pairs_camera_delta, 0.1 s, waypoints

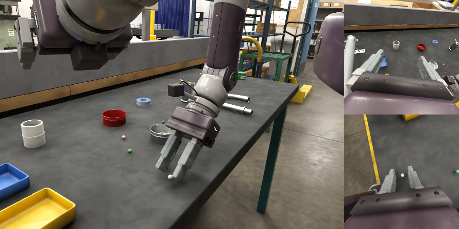R -2 108 516, -47 86 -21, -75 -26 61, 34. L -151 -85 373, -53 15 83, 82 -15 55, 94. Camera 305, 5 -94 -35

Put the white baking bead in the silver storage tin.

R: position x=-1 y=+4 z=+0 rotation rx=+0.0 ry=+0.4 rz=+0.5 | L: position x=+0 y=+0 z=+0 rotation rx=+0.0 ry=+0.0 rz=+0.1
